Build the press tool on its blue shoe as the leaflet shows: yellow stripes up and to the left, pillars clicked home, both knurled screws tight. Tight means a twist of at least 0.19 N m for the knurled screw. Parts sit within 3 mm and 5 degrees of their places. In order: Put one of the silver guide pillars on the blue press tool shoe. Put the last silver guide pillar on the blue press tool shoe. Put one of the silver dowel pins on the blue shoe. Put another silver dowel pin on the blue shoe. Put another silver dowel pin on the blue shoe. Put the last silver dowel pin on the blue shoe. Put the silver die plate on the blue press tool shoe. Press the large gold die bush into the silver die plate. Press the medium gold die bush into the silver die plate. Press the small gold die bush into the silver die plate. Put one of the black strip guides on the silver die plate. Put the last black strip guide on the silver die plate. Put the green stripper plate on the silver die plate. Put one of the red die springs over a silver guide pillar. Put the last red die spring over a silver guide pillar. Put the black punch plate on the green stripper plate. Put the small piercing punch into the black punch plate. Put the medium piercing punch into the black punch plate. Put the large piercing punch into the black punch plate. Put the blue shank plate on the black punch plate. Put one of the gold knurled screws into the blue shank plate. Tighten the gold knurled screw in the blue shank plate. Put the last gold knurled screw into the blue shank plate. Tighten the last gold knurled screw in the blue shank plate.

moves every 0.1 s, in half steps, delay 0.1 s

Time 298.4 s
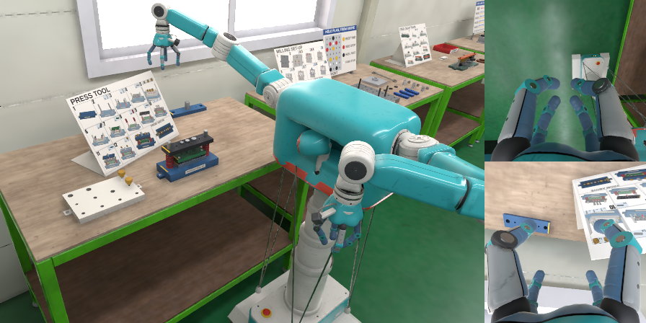C531 R425626647501600499400501492101t500443623i557500623m500557623r443500623e490599633 L568644411499600499401499511026t500520623i519500623m500481623r481500623e639598397

R523560551500506500500e517560539
R527576563500508500500e532552544
R526582567500508500500e539536542
R528578565500508500500e539530536
R528578565500506500500e530536528
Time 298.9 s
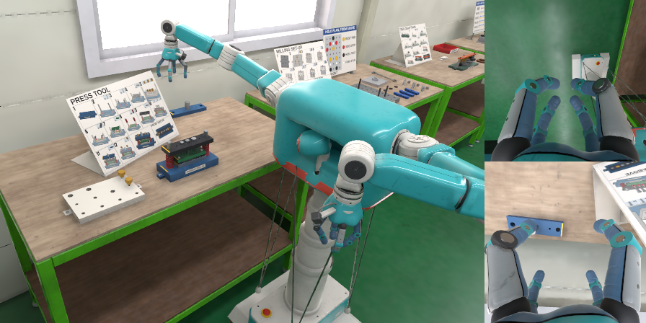C531 R432646663501600499400501500101t500443623i557500623m500557623r443500623e498612643 L569644411499600499401499511026t500520623i519500623m500481623r481500623e639598397

R526580565500506500500e526538521
R526580565500508500500
R525576563500508500500
R525572561500506500500
R521562552500506500500
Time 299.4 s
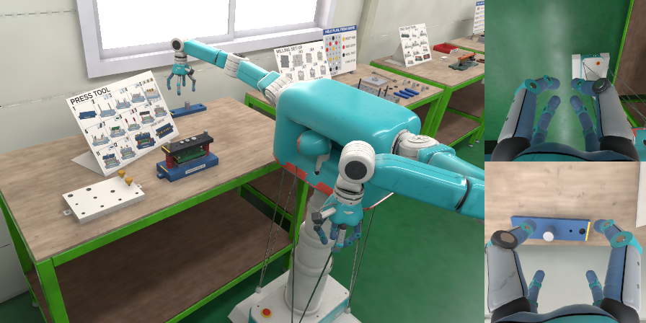C531 R438666679501600499400501506101t500443623i557500623m500557623r443500623e501620647 L569644411499600499401499511026t500520623i519500623m500481623r481500623e639598397

R517546539
R510526524501502502500
hold
R501500502500502500500
hold
